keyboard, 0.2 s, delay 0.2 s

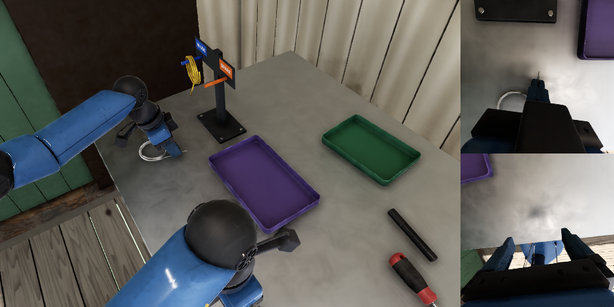R -14 539 203, 2 100 9, 55 7 -83, 94. L -169 655 634, 29 95 12, 38 0 -92, 2. Base. Camera 1521, -2 73 69, 100 3 0

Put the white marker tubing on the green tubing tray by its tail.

L> d2 r38 s3 i1
